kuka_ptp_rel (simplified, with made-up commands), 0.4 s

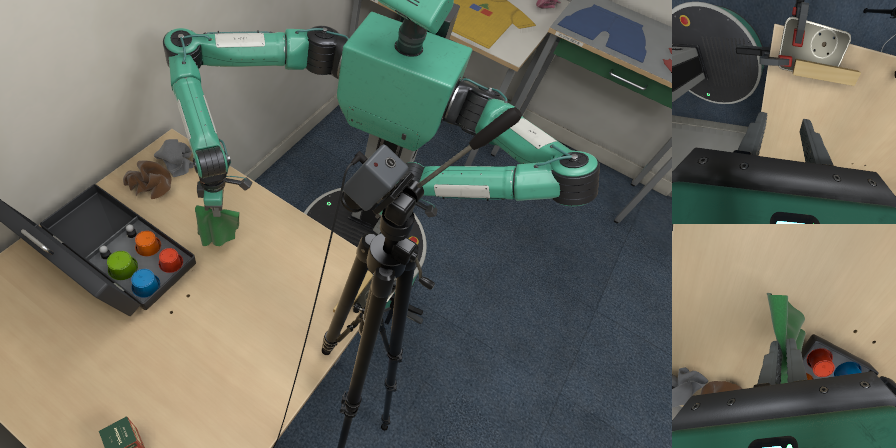R joints 93 57 -104 105 -91 79 -72, 569 -322 187, 0 -1 -100, 87 49 0, 8. L joints 119 40 -124 133 -83 55 -13, 413 128 246, 2 -18 -98, 99 -12 4, 43. Torso joints 620. Base. Camera 1292 260 1418, -56 -17 -81, -43 90 11

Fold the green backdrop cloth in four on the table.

R: PTP_REL {A1 -0.44, A2 5.74, A3 1.61, A4 -4.11, A5 -3.29, A6 -3.67, A7 -0.35}
R: GRIP(4.5)
L: PTP_REL {A1 -0.02, A2 0.06, A3 -0.02, A4 -0.03, A5 0.01, A6 0.00, A7 -0.09}
